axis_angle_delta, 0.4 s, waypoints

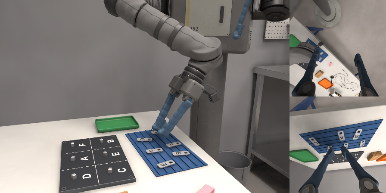R 523 -12 850, 40 -37 -84, 67 74 0, 25. L 400 222 1108, 0 0 -100, 11 99 0, 124. Camera 1123 240 1128, -86 -44 -27, -45 89 0

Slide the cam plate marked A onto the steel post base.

right position: 0.4 3.1 -2.0; rotation: 0.01 0.00 1.00 5.5
left position: 0.0 0.0 0.0
